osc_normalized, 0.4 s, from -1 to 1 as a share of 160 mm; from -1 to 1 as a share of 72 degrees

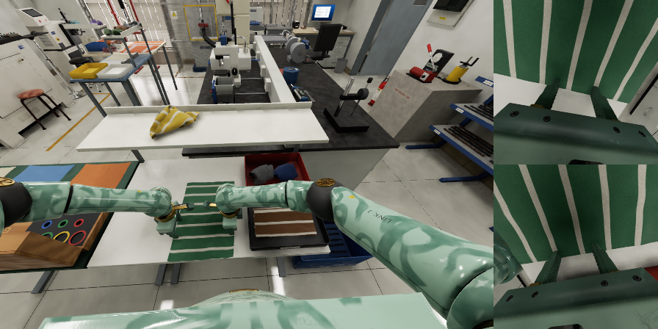R 387 44 16, -1 1 -100, 100 0 -1, 59. L 385 266 16, -1 1 -100, -100 -1 1, 59. Base. Head -3 48. Camera 112 -4 686, 67 -3 -74, -5 -100 0

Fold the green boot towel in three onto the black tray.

[-0.002, 0.003, -0.015, 0.000, 0.000, 0.000, -0.08, -0.002, 0.001, -0.014, 0.000, 0.000, 0.000, -0.08, 0.000, 0.000, 0.000, 0.000, 0.000]
